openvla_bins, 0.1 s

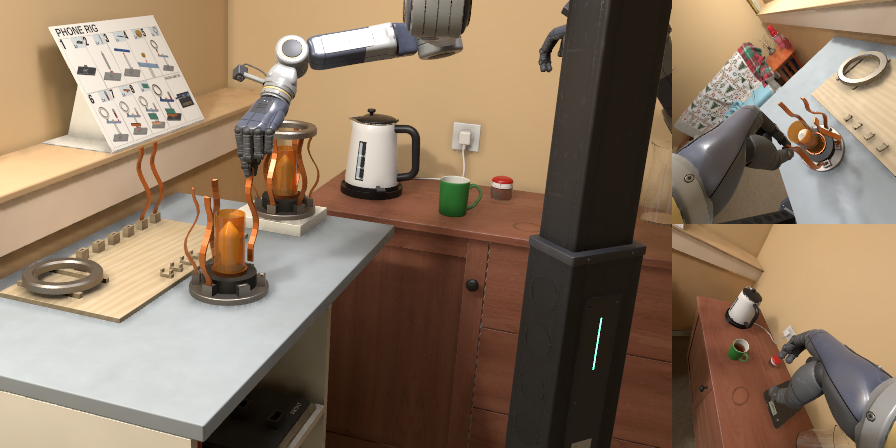R 510 -357 1924, -13 87 48, -42 -49 77, 46, tips 15 16 124, 23 77 125, 6 77 125, -10 41 66, -21 39 59. L -162 -104 1567, -6 96 26, 44 -20 87, 0, tips 15 -39 125, 16 -54 126, 6 -45 65, -10 -42 58, -22 -41 52. Base. Camera 637, 4 -95 -32

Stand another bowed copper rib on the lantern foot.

128 128 128 128 128 128 123 128 128 128 128 128 128 128 128 128 128 128 128 128 128 128 128 128 128 128 128 128 0 128 128 128 128 128 128 128 128 128 128 128 128 128 128 128 128 128 128
